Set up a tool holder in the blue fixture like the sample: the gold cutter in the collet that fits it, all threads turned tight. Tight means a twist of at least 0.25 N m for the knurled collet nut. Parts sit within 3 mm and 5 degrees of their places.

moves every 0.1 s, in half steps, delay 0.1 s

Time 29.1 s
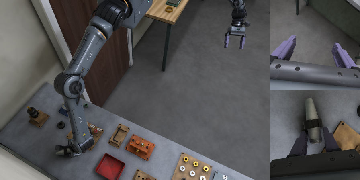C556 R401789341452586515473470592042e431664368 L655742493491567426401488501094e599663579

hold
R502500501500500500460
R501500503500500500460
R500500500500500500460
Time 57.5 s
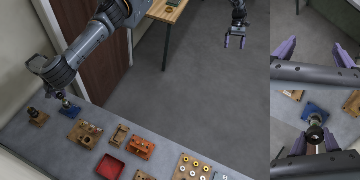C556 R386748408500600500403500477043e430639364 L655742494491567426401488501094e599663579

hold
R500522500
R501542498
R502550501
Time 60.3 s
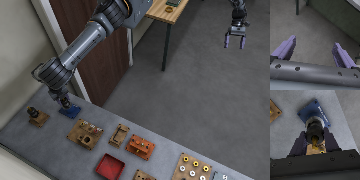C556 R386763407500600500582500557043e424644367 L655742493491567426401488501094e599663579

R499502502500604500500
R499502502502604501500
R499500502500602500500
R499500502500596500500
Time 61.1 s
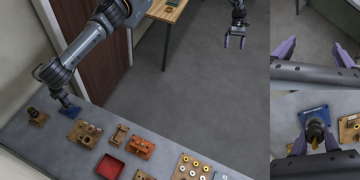C556 R386763407500600500586500448043e424644367 L655742493491567426401488501094e599663579

R500502500500500500510
R500502500500500500509
hold
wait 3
R500500500500492500500
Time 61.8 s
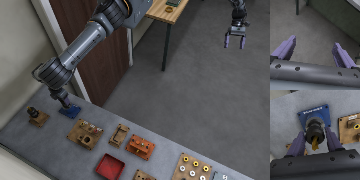C556 R386764407500600500586500448052e424644367 L655742493491567426401488501094e599663579

R500500500500454500500
R500500500500412500500
R500500500500396500500
R500500500500392500500
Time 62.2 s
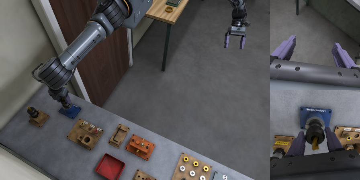C556 R386764407500600500600500491052e424644367 L655742493491567426401488501094e599663579

R500500500500390500500
R500500500500392500500
R500500500500392500500
R500500500500392500500
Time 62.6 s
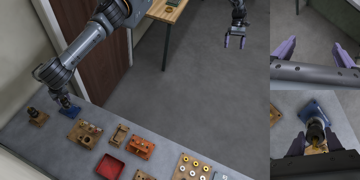C556 R386764407500600500574500568052e424644367 L655742493491567426401488501094e599663579

R500500500500392500500
R500500500500390500500
R500500500500390500500
R500500500500392500500
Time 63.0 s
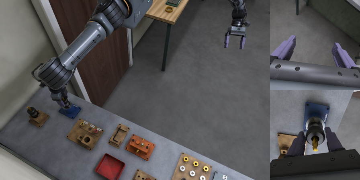C556 R386764407500600500499500600052e424644367 L655742493491567426401488501094e599663579

R500500500500392500500
R500500500500390500500
R500500500500392500500
R500500500500392500500
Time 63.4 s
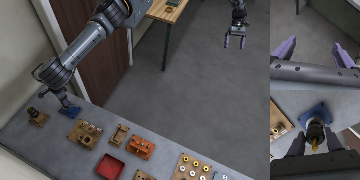C556 R386764407500600500425500566052e424644367 L655742493491567426401488501094e599663579

R500500500500392500500
R500500500500390500500
R500500500500390500500
R500500500500392500500
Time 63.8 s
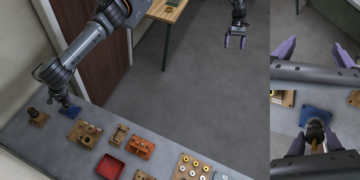C556 R386764407500600500401500489052e424644367 L655742493491567426401488501094e599663579

R500500500500392500500
R500500500501392498500
R500500500501392498500
R500500500500390500500
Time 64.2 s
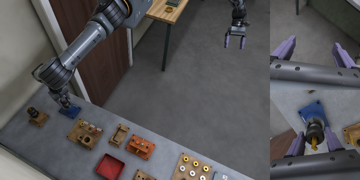C556 R386764407500600501441501419052e424644367 L655742493491567426401488501094e599663579

R500500500500390500500
R500500500500392500500
R500500500500392500500
R500500500501400498500
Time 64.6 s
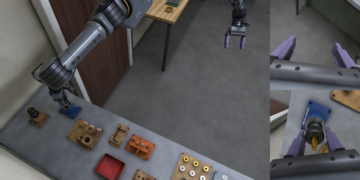C556 R386764407500600500521500402052e424644367 L655742493491567426401488501094e599663579

R500500500501438498500
R500500500500478500500
hold
R500500500500500500460
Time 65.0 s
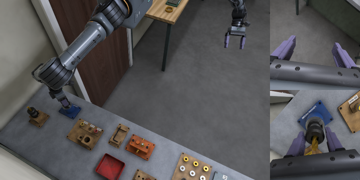C556 R386764407500600501556501417052e424644367 L655742493491567426401488501094e599663579

R500500500500500500460
R500500500500502500460
hold
R500500500500500500460
R500500500500500500490
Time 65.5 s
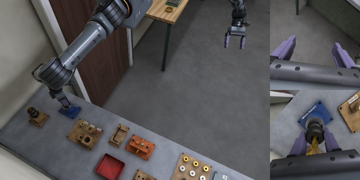C556 R386764407500600501556501417043e424644367 L655742493491567426401488501094e599663579

R500500500500508500490
R500500500500546500490
R500500500500586500500
R501500498500604500500
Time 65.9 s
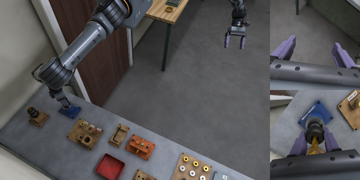C556 R386764408500600501542501409043e424644367 L655742493491567426401488501094e599663579

R501500498500608500500
R501500498500610500500
R501500498500610500500
R501500498499608502500
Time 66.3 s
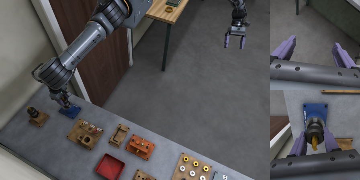C556 R386764408500600501463501407043e424645367 L655742494491567426401488501094e599663579

R501500498499608502500
R501500498500610500500
R499500497500610500500
R499500497500608500500
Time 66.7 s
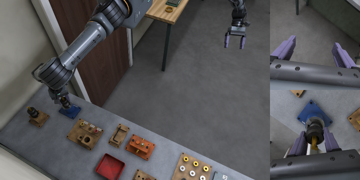C556 R386764408500600501406500466043e424644367 L655742494491567426401488501094e599663579

R499500497499608502500
R499500497499608502500
R498500499500610500500
R498500499500608500500
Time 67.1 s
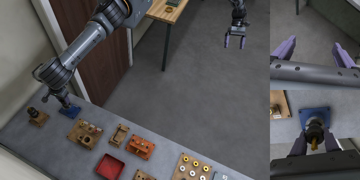C556 R386764408500600500411500546043e424645367 L655742494491567426401488501094e599663579

R498500499502608501500
R498500499502610501500
R498500499500610500500
R498500499500608500500
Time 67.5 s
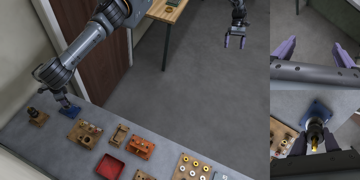C556 R386764407500600500475500597043e424644367 L655742494491567426401488501094e599663579

R500500500502608501500
R500500500502608501500
R500500500500610500500
R500500500500610500500
